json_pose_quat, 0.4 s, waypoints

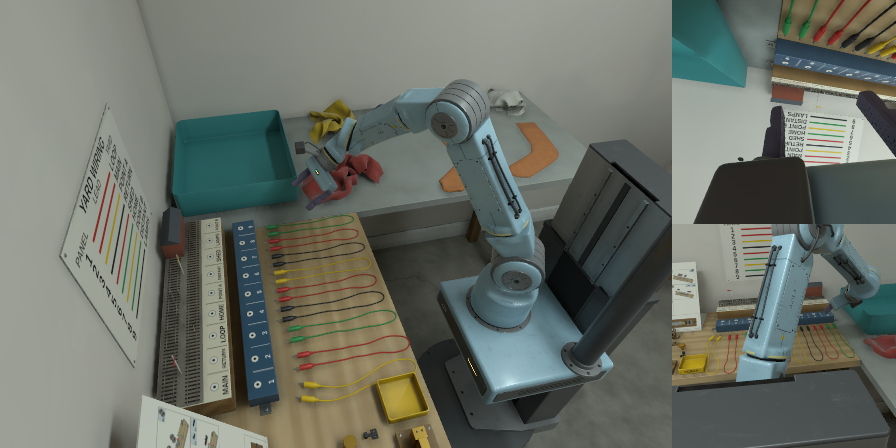R 535 -338 150, 78 6 -62, -30 91 -29, 72. Base. Camera 620 565 865, -15 -71 -69, -98 20 0
{"arm": {"position": [0.535, -0.338, 0.150], "rotation": [0.428, -0.203, 0.878, -0.067], "gripper": 0.072}, "base": [0.000, 0.000, 0.000]}

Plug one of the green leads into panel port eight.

{"arm": {"position": [0.577, -0.316, 0.141], "rotation": [0.459, -0.012, 0.888, -0.002]}}
